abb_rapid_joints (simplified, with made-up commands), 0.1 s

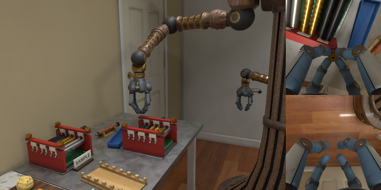R joints -50 -24 51 117 18 -100 -66, 421 -357 725, 0 -1 -100, 32 95 -1, 31, tips 0 -25 178, 26 0 179, 0 26 178, -26 0 179. L joints 6 91 116 112 -81 -66 156, 376 672 923, 0 0 -100, -10 100 0, 20, tips 0 19 178, 20 0 179, 0 -20 178, -20 0 178. Torso joints 414. Base. Camera -685 1362 1309, 81 -54 -23, -56 -83 -3
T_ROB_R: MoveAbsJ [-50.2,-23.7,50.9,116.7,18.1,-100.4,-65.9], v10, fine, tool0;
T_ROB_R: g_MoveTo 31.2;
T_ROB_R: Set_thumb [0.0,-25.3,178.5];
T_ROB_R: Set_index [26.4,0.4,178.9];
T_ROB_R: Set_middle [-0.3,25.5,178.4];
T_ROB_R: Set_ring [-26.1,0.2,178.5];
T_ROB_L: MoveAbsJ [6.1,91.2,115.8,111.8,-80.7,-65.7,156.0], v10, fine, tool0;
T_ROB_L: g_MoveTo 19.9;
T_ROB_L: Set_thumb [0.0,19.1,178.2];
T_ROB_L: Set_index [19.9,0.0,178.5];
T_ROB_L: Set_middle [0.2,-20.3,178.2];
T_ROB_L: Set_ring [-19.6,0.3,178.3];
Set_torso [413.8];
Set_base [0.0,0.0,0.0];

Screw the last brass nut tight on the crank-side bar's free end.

T_ROB_R: MoveAbsJ [-50.3,-23.7,50.9,116.7,18.1,-100.5,-65.9], v10, fine, tool0;
T_ROB_R: Set_thumb [0.0,-25.6,178.4];
T_ROB_R: Set_index [26.7,0.0,179.1];
T_ROB_R: Set_middle [-0.3,25.4,178.4];
T_ROB_R: Set_ring [-26.0,-0.3,178.7];
T_ROB_L: MoveAbsJ [6.4,91.3,116.6,111.6,-80.5,-64.8,155.9], v40, fine, tool0;
T_ROB_L: g_MoveTo 5.1;
T_ROB_L: Set_thumb [0.0,10.3,173.4];
T_ROB_L: Set_index [5.0,-1.0,170.6];
T_ROB_L: Set_middle [-0.7,-6.4,170.2];
T_ROB_L: Set_ring [-5.7,0.9,170.5];
